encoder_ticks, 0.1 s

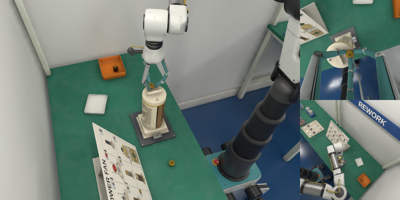R joints 83 55 -96 125 80 -83 -151, 479 -205 250, 0 1 -100, -76 -65 -1, 23, tips 0 -19 198, 18 10 199, -12 8 198. Torso joints 533. Base. Camera 701 428 979, -20 -60 -78, -96 29 3
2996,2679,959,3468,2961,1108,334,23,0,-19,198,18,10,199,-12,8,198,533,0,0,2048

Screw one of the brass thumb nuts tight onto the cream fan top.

2996,2680,959,3468,2960,1108,330,20,0,-18,199,17,9,199,-11,8,198,533,0,0,2048
